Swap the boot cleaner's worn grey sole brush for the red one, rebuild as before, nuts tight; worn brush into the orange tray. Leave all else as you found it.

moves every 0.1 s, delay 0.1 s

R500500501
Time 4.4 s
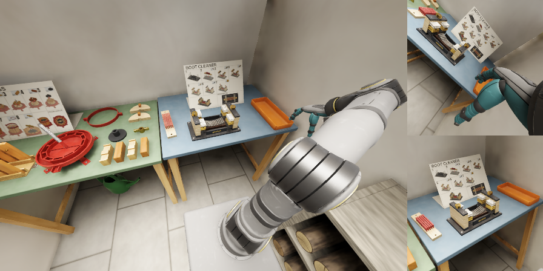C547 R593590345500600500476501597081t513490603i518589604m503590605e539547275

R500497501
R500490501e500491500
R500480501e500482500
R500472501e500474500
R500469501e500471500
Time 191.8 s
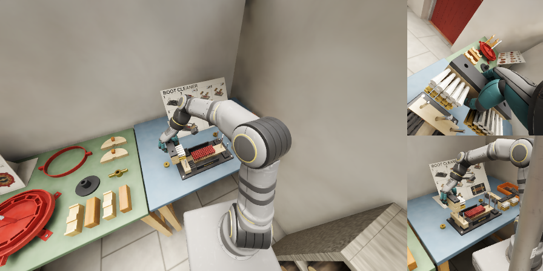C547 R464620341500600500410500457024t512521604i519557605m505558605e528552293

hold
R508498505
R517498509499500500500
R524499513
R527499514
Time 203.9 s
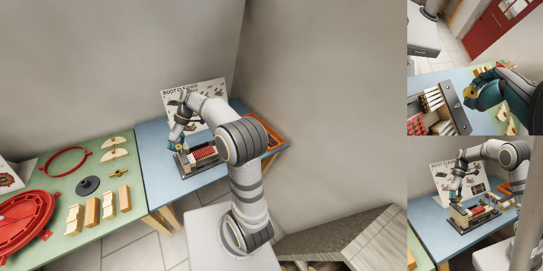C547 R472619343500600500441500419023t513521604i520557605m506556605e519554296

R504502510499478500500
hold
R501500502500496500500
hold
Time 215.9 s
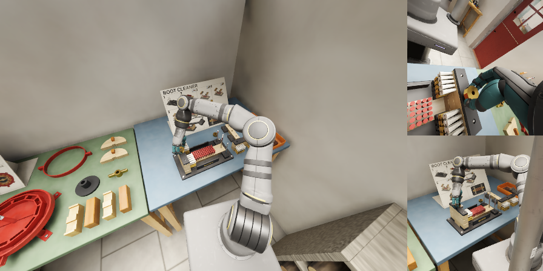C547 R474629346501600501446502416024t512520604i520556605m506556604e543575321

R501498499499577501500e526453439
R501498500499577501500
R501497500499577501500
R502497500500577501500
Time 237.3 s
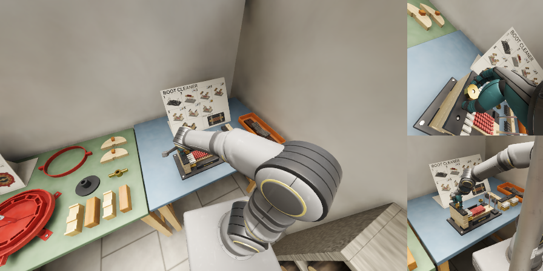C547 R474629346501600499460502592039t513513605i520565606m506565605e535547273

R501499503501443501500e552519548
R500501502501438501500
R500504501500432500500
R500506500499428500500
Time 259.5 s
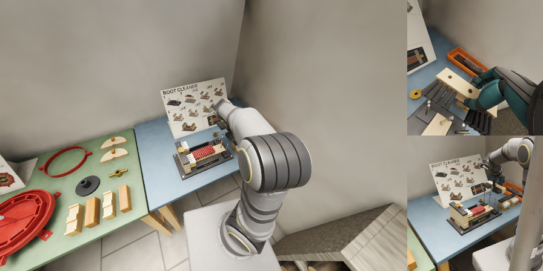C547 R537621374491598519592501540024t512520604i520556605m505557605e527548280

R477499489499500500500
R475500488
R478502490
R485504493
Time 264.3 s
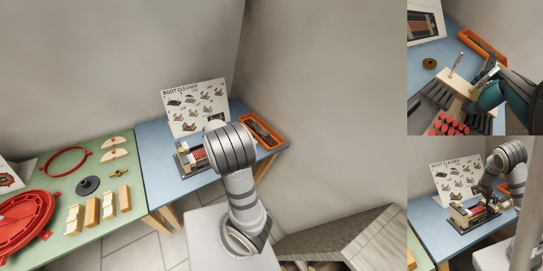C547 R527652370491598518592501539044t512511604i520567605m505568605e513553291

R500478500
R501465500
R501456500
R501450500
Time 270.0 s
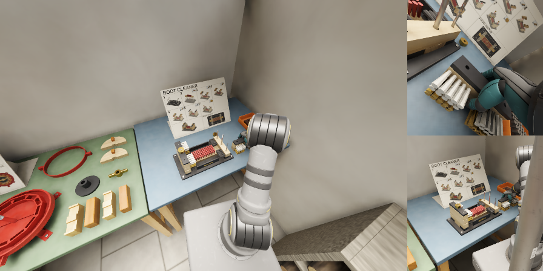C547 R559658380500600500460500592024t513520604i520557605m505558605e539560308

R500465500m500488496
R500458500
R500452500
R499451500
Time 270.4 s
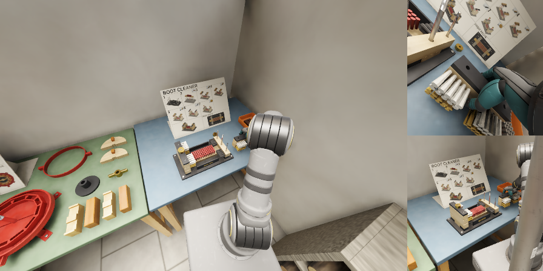C547 R559651379500600500460500592024t513520604i519557605m505557605e538557304

R496451500
R492453499499502500500
R488458498499513500500
R485465497499525500500
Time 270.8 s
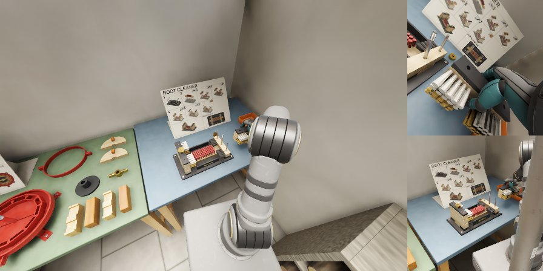C547 R558636379500600500460500592024t513520604i519557605m505557605e536553297

R484473496499535500500
R483479497500540500500
R483483498500542500500
R482485499501541500500
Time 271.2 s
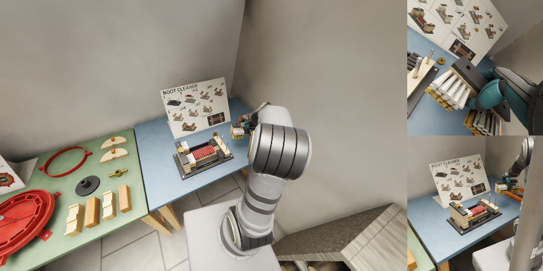C547 R553627378501600498495502600024t513520604i520557605m505557605e533549286

R481487499501541500500
R479488499501542500500t501526491i499486496
R477487498501547500500
R475486498501553499500e480502507
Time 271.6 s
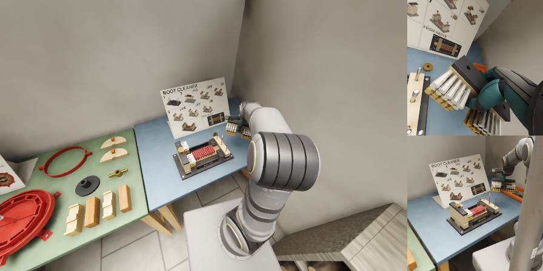C547 R547623377499600498537502593024t513520604i520557605m505557605e531548280

R475486498501558498500e470506516
R477489498501556498500e464509522
R480494497501545498500
R484499497501530499500
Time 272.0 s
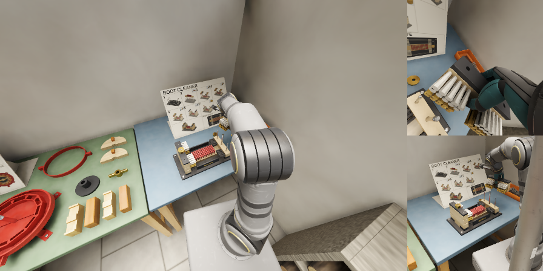C547 R539620376499600500582501558024t512520604i521556605m505557605e524549284

R489501497500517499500
hold
hold
hold
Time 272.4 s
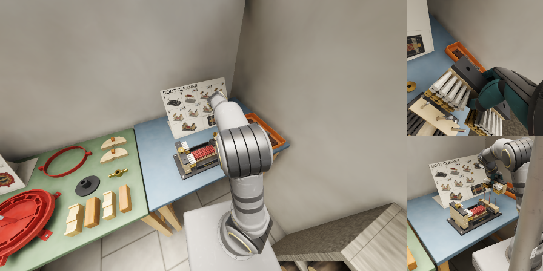C547 R536620376500600500592500540024t512520604i521556605m505557605e518551287

Rt503526491
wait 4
R493498497499500500500
R485498493498501500500
R477498490497501500500
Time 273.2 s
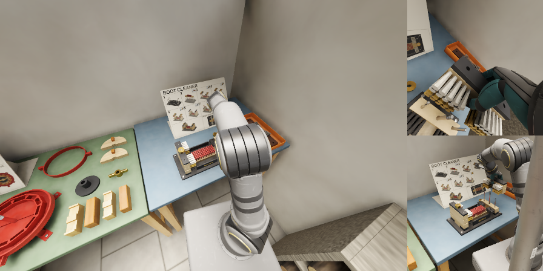C547 R535621375500600500592500540024t512520604i521556605m505557605e518551287

R474499489497501500500t504526491m500487495
R478501491497501500500
R485503493
R492505496
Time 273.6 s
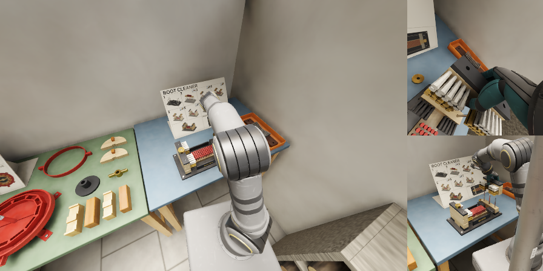C547 R528621372500600497592501539024t513520604i521556605m506557605e517551287

R497506498
R499508500
R500510500
R500512500
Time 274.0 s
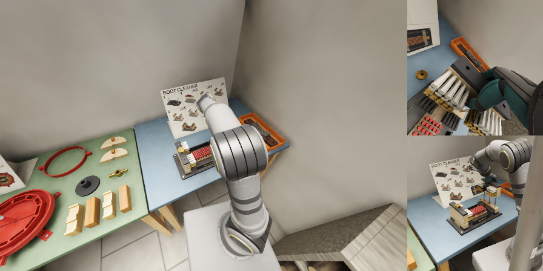C547 R526623371500600496592501538024t513520604i521556605m506557605e516551287

R500513500
R501513500
R501512500
R501508500
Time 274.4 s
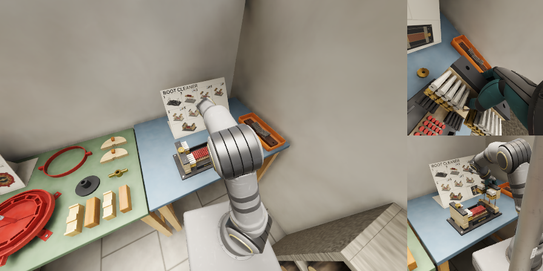C547 R526627371500600496592501538024t513520604i521556605m506557605e514552288

hold
hold
hold
hold
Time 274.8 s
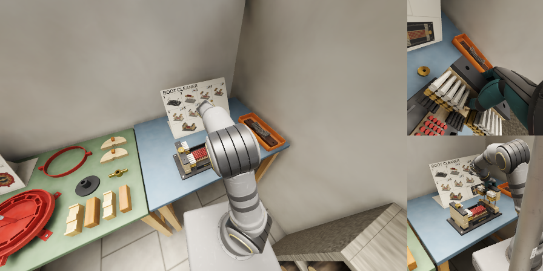C547 R526630371500600496592501538024t513520604i521556605m506557605e514553289

R501505501
R501511501
R501517500
R501519500
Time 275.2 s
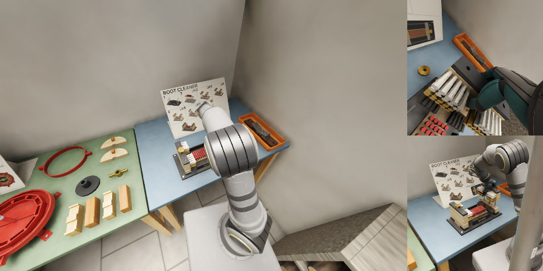C547 R526632371500600496592501538024t513520604i521556605m506557605e513553289

R501521500
R501521500
R501521500t504527490
R501519500
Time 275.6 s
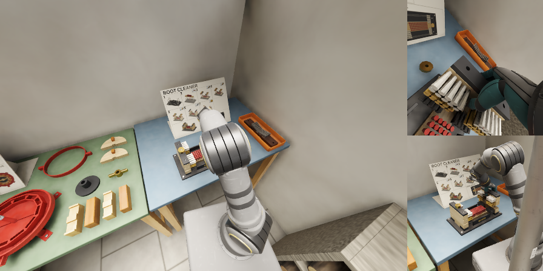C547 R526639371500600496592501538024t513520604i521556605m506557605e511554291

R501516500
R501512500
R501507500
hold
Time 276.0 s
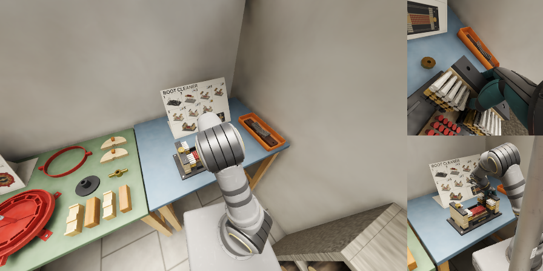C547 R526644371500600496592501539024t513520604i521556605m506557605e509556293

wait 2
R501501501t502514496i499493498m499493497
Rt500499500i500499500m500499500
Ri500501500m500501500
R500501500t500499500i500502500m500502500
Rt500499500i500503500m500503500
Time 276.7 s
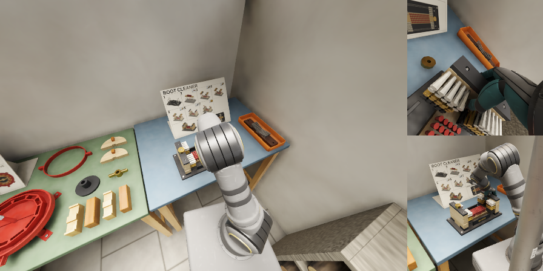C547 R526644372500600496592501538027t513517605i521557605m506557605e508556294

Rt500499500i500503500m500503500
Rt500494500i500508500m500508500
Rt500493500i499508500
Rt500495500m499505500
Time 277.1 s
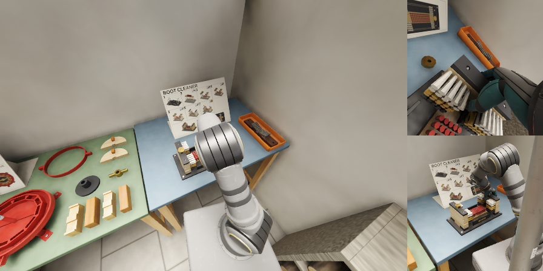C547 R526645371500600496592501538032t513516605i521560605m506561605e508556294

Rt500498500
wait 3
Rt500501500
R500494500
R501483500
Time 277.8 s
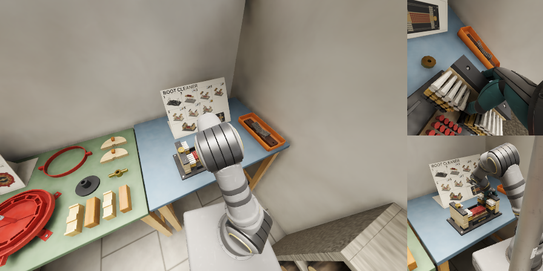C547 R526645371500600496592501538044t513511605i520567605m505567605e508556294

R500469501
R501456501
R500449501
R500445500
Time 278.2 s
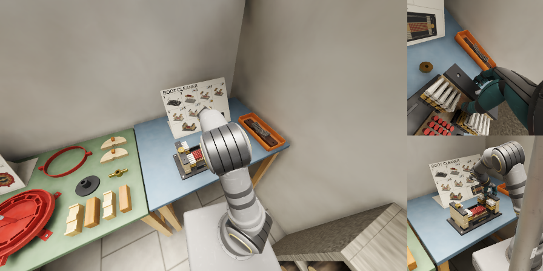C547 R526637371500600496592501538043t513511605i520567605m505567605e511554291

R500448503499497500500t500499500i500501500m500501500
R499454509500491500500
R498466514500479500500
R497480516500464500500
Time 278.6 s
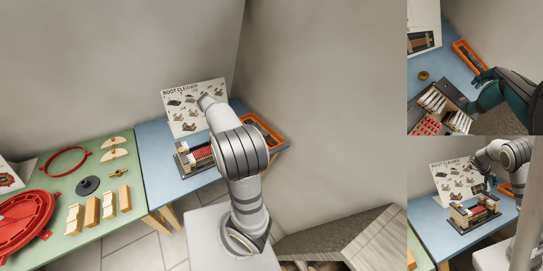C547 R526620373500600496590502543045t513511605i520568605m505568605e516551287

R497492517501452501500
R496501518501444501500
R495507519501441501500
R495512521502439501500
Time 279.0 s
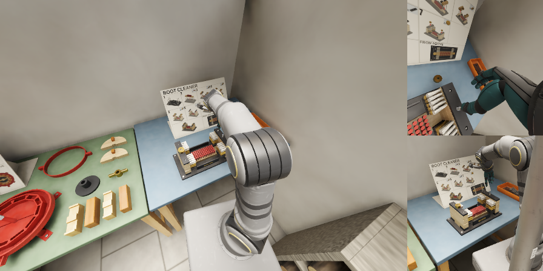C547 R524617378501600496560503580045t513511605i520568605m505568605e522549283

R495514522502440501500
R497515523503442501500e510504518
R498515524503443501500e513507527
R498516525503443502500e517511537
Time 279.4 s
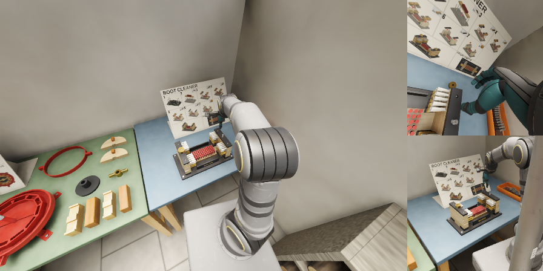C547 R522621383502600496508504600045t513511605i520568605m505568605e526549284

R497516526502441503500
R495516526502440503500
R495517525502439504500
R495519522501438504500
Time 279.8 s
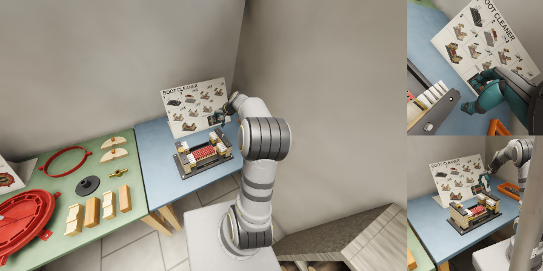C547 R522626390504600498449504586045t513510605i520568605m505568605e531553296

R495521520500439504500
R496524518500443503500
R497529516500452502500
R498538513500468501500
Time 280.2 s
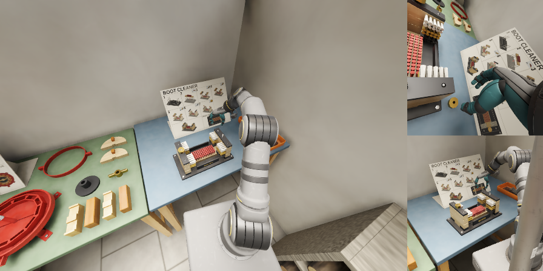C547 R520633398501600500405501532045t513510605i520568605m505568605e537566314

R499543510
R499541507
R499532504
R500519502
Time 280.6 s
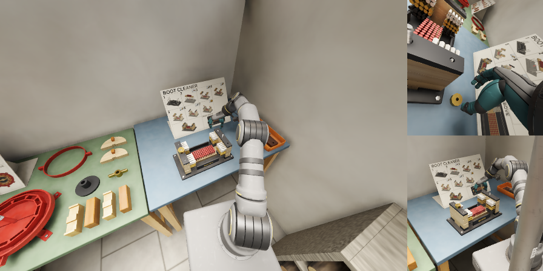C547 R519645401501600500401501511045t513510605i520568605m505568605e539580325

R500509500
hold
hold
R500500500
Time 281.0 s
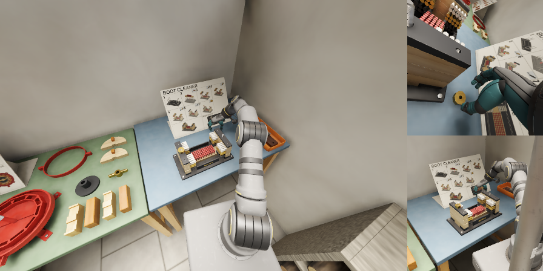C547 R519649401501600500401501511045t513510605i520568605m505568605e539582326

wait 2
R501507499
R501515498
R501524498
R501527499t500503500i500497500m500497500
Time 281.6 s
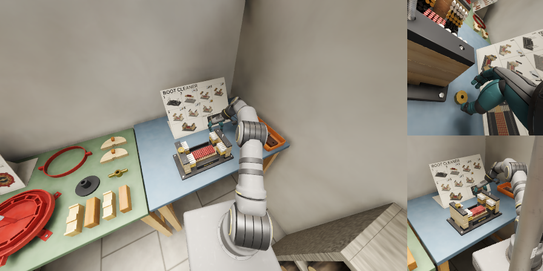C547 R519651401501600500401501511045t513510605i520568605m505568605e539582326

R501526500t500505500i500495500m500495500
R500521500t500505500i500495500m500495500
R500513500t500505500i500495500m500495500
Rt500504500i500495500m500495500
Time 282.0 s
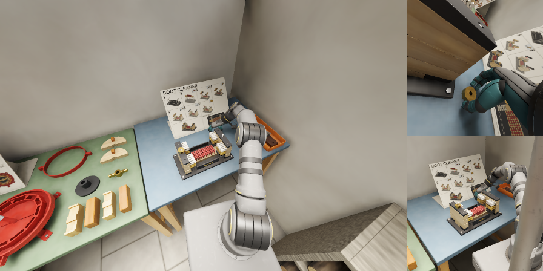C547 R519659400501600500401501511037t513514605i520564605m505564605e540585327

Rt500504500i500495500m500495500
Rt500504500i500495500m500495500
Rt500505500i500494500m500495500
Rt500501500i500499500m500499500
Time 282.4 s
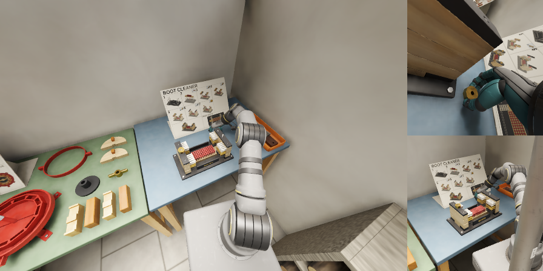C547 R519660400501600500401501511027t513519605i520558606m505558606e540586328

Rt500508498i499497499m500497498
Rt501516496i499493498m500494497
Rt502520494i499490497m500491496
Rm500492497
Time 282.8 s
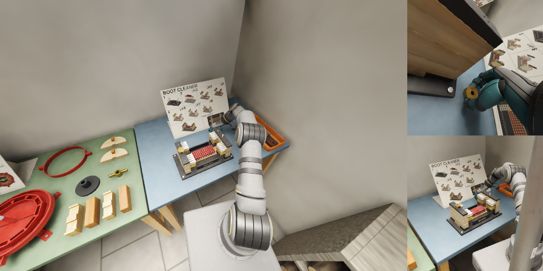C547 R519660400501600500401501511024t513520604i520557606m505557605e540586328

R500498500i498489497m500491497
R500490500i498489497
R500479500
R500466500
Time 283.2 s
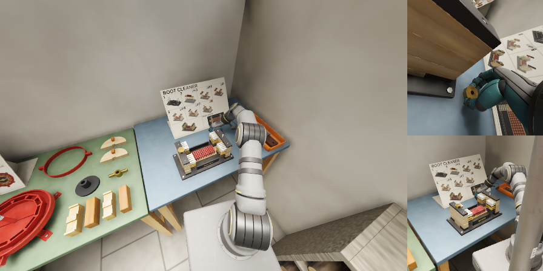C547 R519659400501600500401501511023t513521604i520557605m506556605e540585328

R500456500
R500451500
R500448499
R501448497
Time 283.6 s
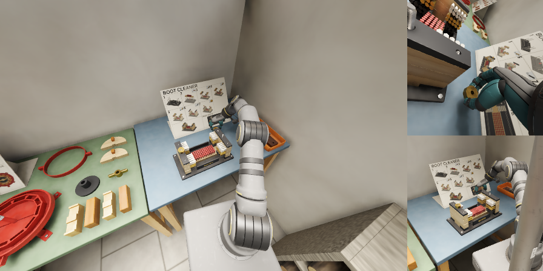C547 R519646400501600500401501511023t513521604i520557605m506556605e539581325

R502449494500499501500
R503451485500492501500
R505454475500484501500
R509461459500471500500
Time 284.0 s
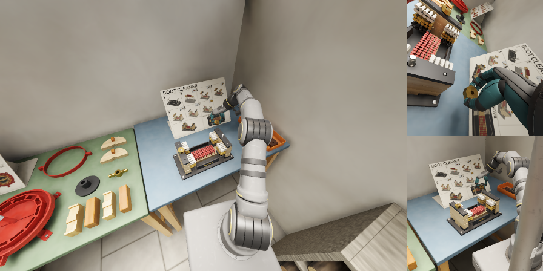C547 R520631398500600500400500508023t513521604i520557605m506556605e539576322

R512469446500462500500e499477481
R513476440499457500500e498476478
R512482441499458500500
R511488451499466500500
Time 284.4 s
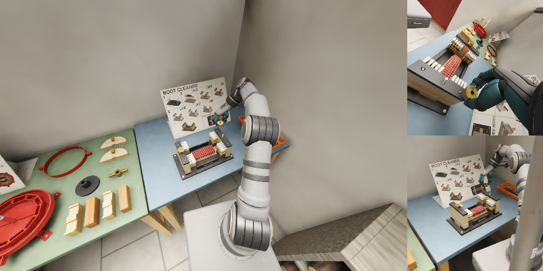C547 R523621383501600501404501471023t513521604i520557605m506556605e539568317

R508495463499475500500
R505499477499485500500
R503500488499492500500
hold
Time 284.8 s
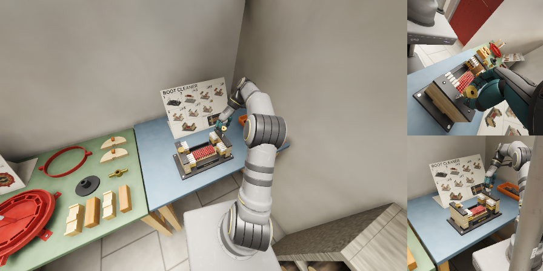C547 R525619372500600501415501447023t513521604i520557605m506556605e539563311

hold
R500500500
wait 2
R500506500499500500500
R500512501498500500500
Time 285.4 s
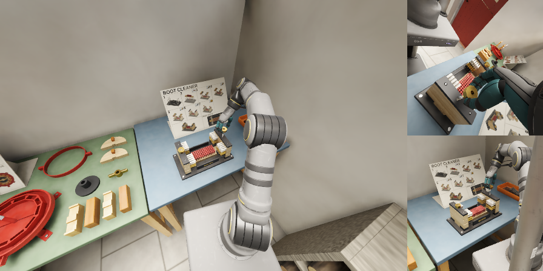C547 R525619371500600500416500445023t513521604i520557605m506556605e539563311

R501515501
R501513501
R501511500
R500509500
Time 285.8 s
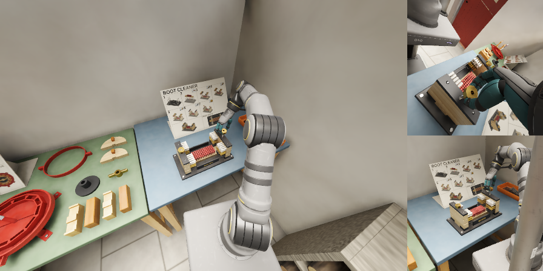C547 R526623371500600498416500445023t513521604i520557605m506556605e539564312

R500509500
R500509500
R500509500t503519495
R500508500
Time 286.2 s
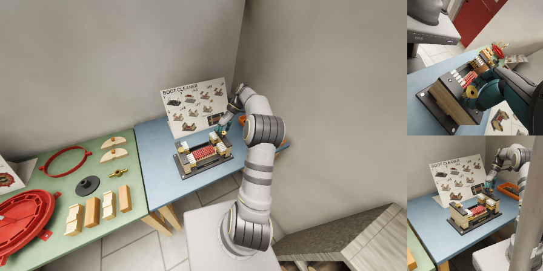C547 R526626371500600498416499445023t513521604i520557605m506556605e539564313

R500506500
hold
hold
hold
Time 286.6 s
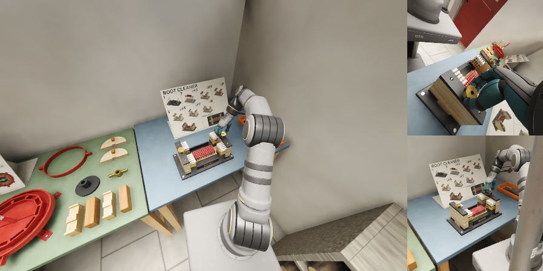C547 R525629371500600498416499445023t513521605i520557605m506556605e539565313

R501501499500477500500
R500501499500454500500
R500501499500435500500
R501501498500431499500t499519494i499488497m500493498
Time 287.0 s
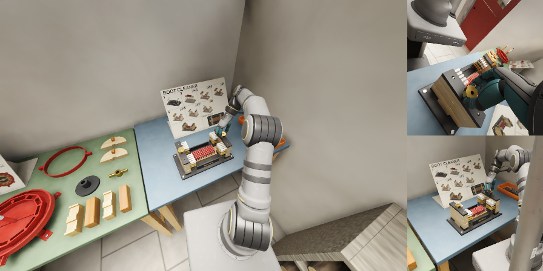C547 R525629371501600499422500438023t514521605i520557605m505556605e539567315

R502500498499446499500
R501500500499471500500t493518494
R499500501499507500500
R500500501500538500500t490517495i499490497
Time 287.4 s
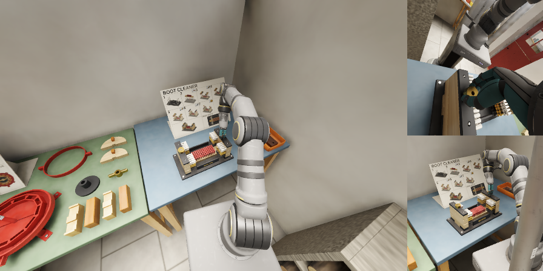C547 R526629371502600499477500403021t521522604i520556605m505555605e534572320

R500500501500559500500
R500500502500569500500
R499500502500574501500i499492497m500490496
R499499503500576501500e505465460
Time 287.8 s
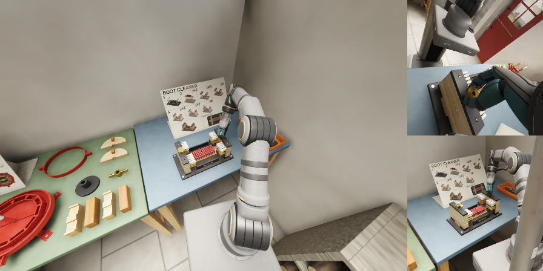C547 R526629371502600499443500418022t514522604i521555605m506557606e538568317

R499499503500577501500
R500499504500577501500
R501499504500577501500
R502500504500577501500
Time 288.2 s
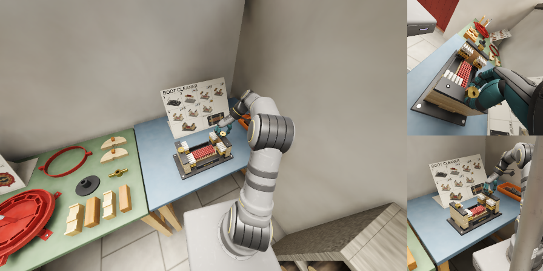C547 R525629371501600498400501492022t513521604i521554605m506558605e539558304

R503500503500577501500
R503500503500576500500
R504500502500569500500
R505500501500562500500
